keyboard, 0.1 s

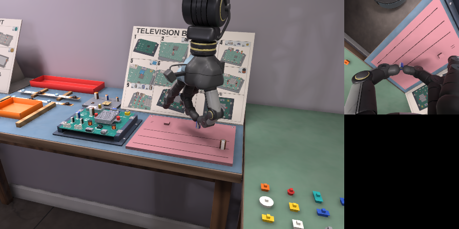R 74 309 604, 0 100 0, -50 0 86, 5, tips 0 -16 158, 30 118 163, 0 12 160, -30 118 163. Camera 379, 1 43 90, 100 -2 0

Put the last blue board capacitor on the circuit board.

> a21 r2 w7 x2
